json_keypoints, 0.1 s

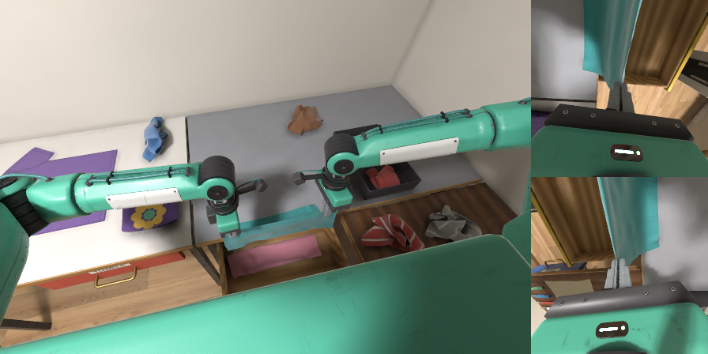R 385 -250 924, -16 0 -99, 99 2 -16, 2. L 379 19 925, -15 -1 -99, -99 -3 15, 2. Base. Head -12 54. Camera 127 -17 1507, 57 -12 -81, -21 -98 0
{"right": {"points": [403.8, -249.9, 1042.6, 374.0, -250.6, 925.8, 396.0, -250.0, 922.3]}, "left": {"points": [396.8, 20.2, 1043.7, 367.7, 18.6, 926.8, 389.7, 19.4, 923.4]}, "base": [0.0, 0.0, 0.000], "head": [-0.211, 0.942]}

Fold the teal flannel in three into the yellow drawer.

{"right": {"points": [374.6, -249.1, 1032.7, 339.1, -250.3, 917.5, 361.7, -249.8, 912.9]}, "left": {"points": [369.0, 20.3, 1033.2, 333.5, 19.3, 917.9, 356.1, 19.9, 913.3]}}
